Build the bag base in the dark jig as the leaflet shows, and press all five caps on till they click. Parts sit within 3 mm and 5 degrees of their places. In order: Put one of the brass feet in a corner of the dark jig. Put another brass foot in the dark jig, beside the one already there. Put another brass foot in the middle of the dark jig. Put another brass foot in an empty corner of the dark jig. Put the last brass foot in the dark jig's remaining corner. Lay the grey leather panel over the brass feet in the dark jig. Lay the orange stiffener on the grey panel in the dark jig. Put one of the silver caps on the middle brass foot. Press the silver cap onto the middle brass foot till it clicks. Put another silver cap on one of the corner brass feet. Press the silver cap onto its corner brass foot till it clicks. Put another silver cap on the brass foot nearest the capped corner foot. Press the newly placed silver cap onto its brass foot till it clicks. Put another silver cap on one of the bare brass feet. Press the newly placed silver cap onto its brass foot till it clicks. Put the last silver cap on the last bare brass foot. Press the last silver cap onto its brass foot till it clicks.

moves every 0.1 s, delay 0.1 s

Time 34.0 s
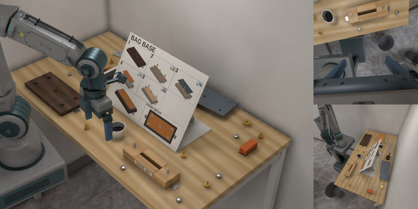C538 R456738519500600500559500419110e375653540

hold
R507504500
R519510500
R533518500
R542523499
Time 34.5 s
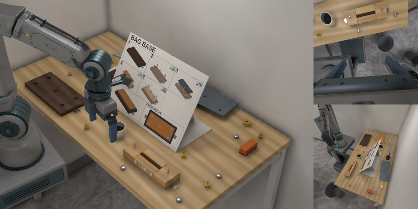C538 R461741519500600500559500419110e379653540

R547526499
R549527499
R550527500
R550527500500500499460
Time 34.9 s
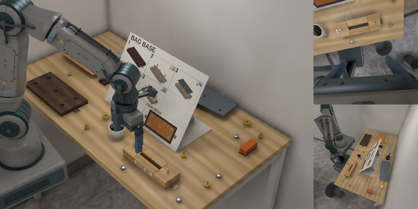C538 R480752519499600500559501419110e402655542

R550527500500500499460
R549527499500500499460
R549527499500501499464
R550527499
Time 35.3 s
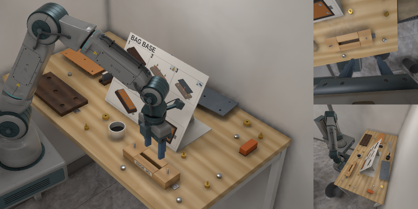C538 R501763519499600500559501419047e424662543

R550527500
R550527500
R549528500
R548529500
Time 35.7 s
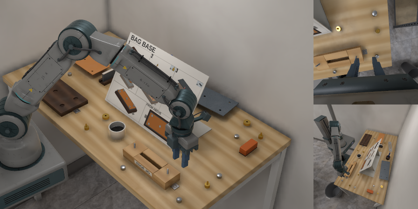C538 R521774519500600501558501419035e444675542

R545531500
R540533499
R529533499
R517532500
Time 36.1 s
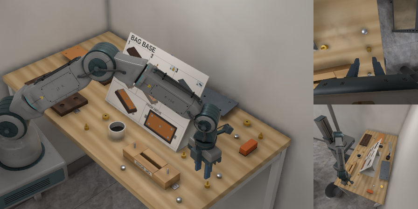C538 R539788519500600501558501419035e460692540

R508527500499500499500
R503522500
R500515500
hold
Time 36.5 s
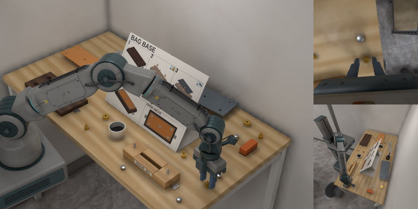C538 R542799519500600500558500419035e466701540

hold
hold
hold
R501500499
R501501498500500500465
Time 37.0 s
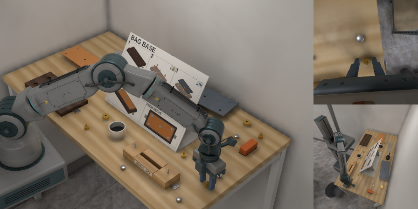C538 R542799519500600500558500419035e466702540

hold
hold
hold
R500499500
R498489502
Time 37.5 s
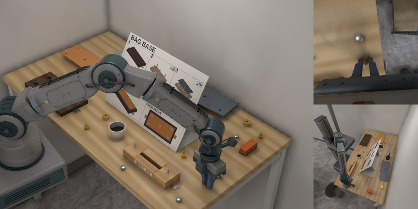C538 R542800519500600500558500419016e466702539

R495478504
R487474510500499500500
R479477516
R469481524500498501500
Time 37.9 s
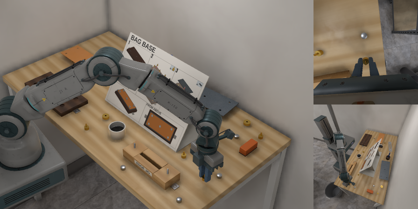C538 R539792521500600500559500419016e463696541

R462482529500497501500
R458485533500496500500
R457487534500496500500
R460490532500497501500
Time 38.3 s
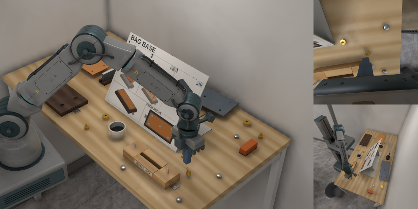C538 R523785533501600500562499422000e451682547

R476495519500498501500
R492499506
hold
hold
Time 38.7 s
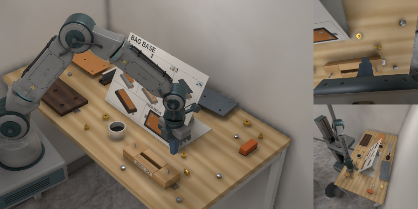C538 R514783540500600500564500423000e443675551

hold
R502502499501505499500
R505504499502510498500
R506505498502514496500
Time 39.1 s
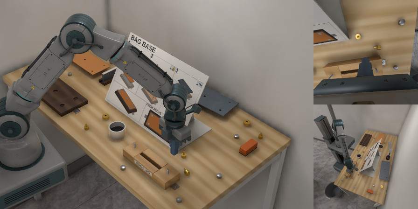C538 R515784540501600500561500420000e443675551

R506505498502517495500
R506504499503519495500
R506504499503519495500
R506504498502519495500
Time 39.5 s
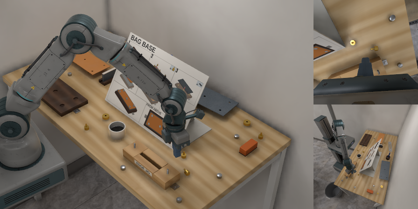C538 R518785539507600503539500408000e444675551

R505504498501519494500
R505503499501519494500
R505503498501519494528
R506503498501519494500
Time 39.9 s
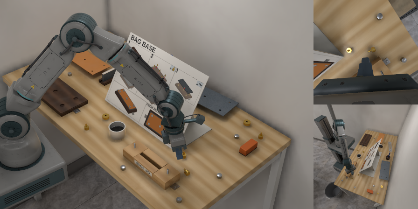C538 R520787539516599502513500401000e443675553

R505504498500519494500
R505504498499519494500
R504503497499519494500
R504503497499519494500
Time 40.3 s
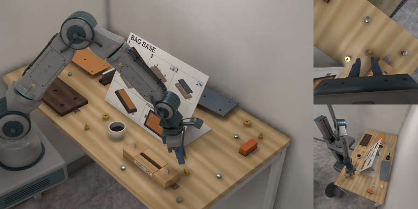C538 R522789538524597496485500401028e443675557

R504503497499519494500
R504503497498519495500
R503503497497519495500
R503503497497518495500
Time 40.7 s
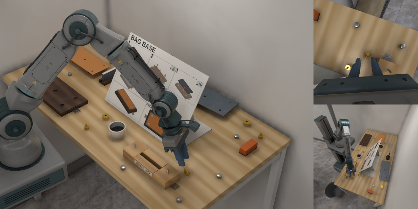C538 R524790536529595487458500409028e443677564

R503503497497518495500
R503503496497519495500
R503503497496519495500
R502503497496519495500
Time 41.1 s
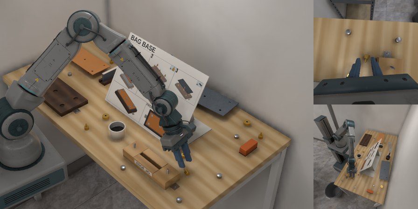C538 R525792535530592474435500424028e444682576

R501503497496519496500
R501503497496518497500
R501503497495516497500
R501503497496513498500
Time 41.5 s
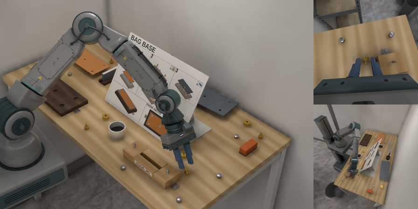C538 R525793534526588461417500443028e445692589

R501503498498509498500
R501502498499504499500
hold
hold
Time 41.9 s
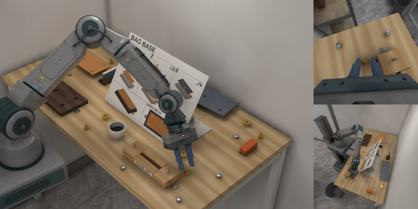C538 R526794533524587456412500453028e445699596

hold
R500502503
R499504504500501500500
R499508504
R499510501
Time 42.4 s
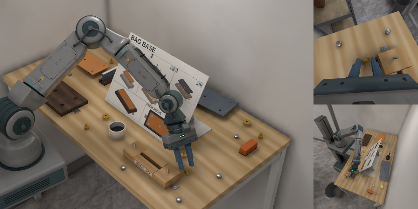C538 R525795534523587456412500453028e445700596

R500511500
R500510499
R500507500500501500500
R500504500
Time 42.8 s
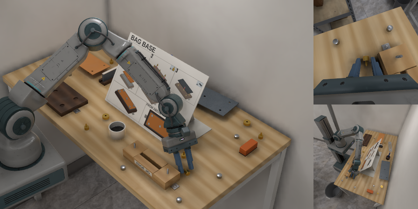C538 R525799534523587456411500454028e447702597

hold
hold
hold
R500500500500500500472
hold
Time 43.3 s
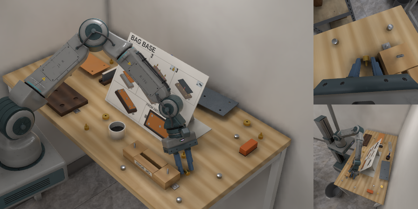C538 R525800534523587455411500454028e447703597

hold
hold
R500495500501500501500
R500486500503501502500
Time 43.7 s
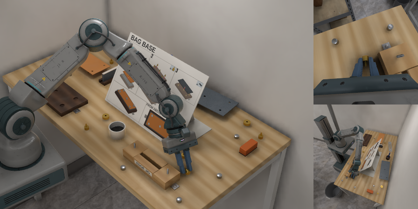C538 R525800534523587456411500454016e447703597

R500482501507503503500
R501486502512505505500
R503492504516506507500
R504494504518506508500
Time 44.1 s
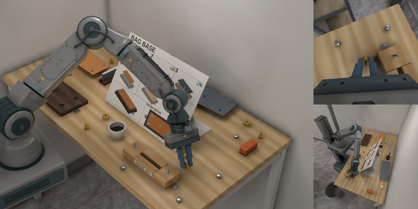C538 R526794535516593466409500459016e448698591

R505494504518506507500e515495468
R506494504518506507500
R508496505518507506500
R508496505518507506500
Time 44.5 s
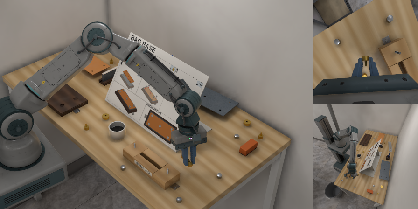C538 R528792537504599489406500467016e454695578

R508498505518506505500
R509498505519506505500
R509499505519507504500
R509500505519507504500
